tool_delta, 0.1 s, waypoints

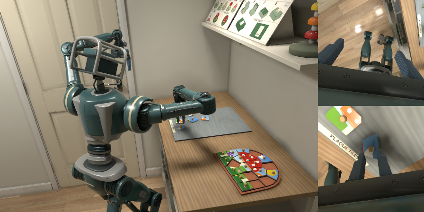R 83 769 1331, 0 100 0, 92 0 -40, 25. L -272 445 1502, 0 100 0, 86 0 -52, 110. Base. Camera 834, -3 44 90, 100 7 0

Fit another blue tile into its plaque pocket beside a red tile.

R501500528500500500500 L500500500 B500500500
